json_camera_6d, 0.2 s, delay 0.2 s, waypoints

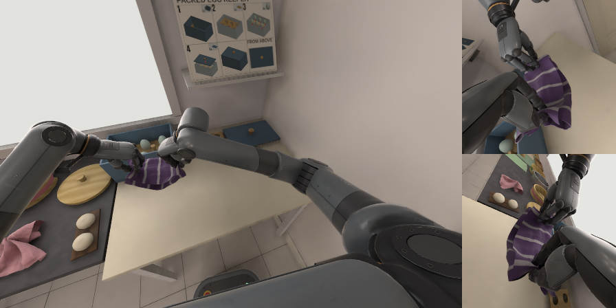R -202 37 565, 0 60 80, -99 -12 9, 2, tips 17 27 123, 23 45 123, 6 45 124, -14 43 56. L -341 52 552, -1 60 80, -92 30 -23, 0, tips 16 -33 124, 24 -50 125, 6 -50 124, -14 -43 56. Base. Camera 1457, 0 -68 -74
{"right": {"position": [-0.202, 0.037, 0.565], "rotation": [-0.144, 0.795, -0.589, -0.990, -0.116, 0.085], "gripper": 0.002, "thumb": [0.017, 0.027, 0.123], "index": [0.023, 0.045, 0.123], "middle": [0.006, 0.045, 0.124], "ring": [-0.014, 0.043, 0.056]}, "left": {"position": [-0.341, 0.052, 0.552], "rotation": [0.381, 0.742, -0.552, -0.925, 0.301, -0.233], "gripper": 0.000, "thumb": [0.016, -0.033, 0.124], "index": [0.024, -0.050, 0.125], "middle": [0.006, -0.050, 0.124], "ring": [-0.014, -0.043, 0.056]}, "base": [0.000, 0.000, 0.000]}

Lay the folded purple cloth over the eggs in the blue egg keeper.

{"right": {"position": [-0.204, 0.035, 0.571], "rotation": [-0.144, 0.792, -0.593, -0.990, -0.113, 0.088], "gripper": 0.000, "thumb": [0.018, 0.038, 0.120], "index": [0.023, 0.040, 0.121], "middle": [0.006, 0.041, 0.122], "ring": [-0.013, 0.043, 0.056]}, "left": {"position": [-0.344, 0.051, 0.557], "rotation": [0.381, 0.738, -0.557, -0.924, 0.301, -0.234], "gripper": 0.000, "thumb": [0.018, -0.048, 0.119], "index": [0.023, -0.044, 0.122], "middle": [0.006, -0.044, 0.121], "ring": [-0.013, -0.043, 0.056]}, "base": [0.137, 0.011, 0.161]}
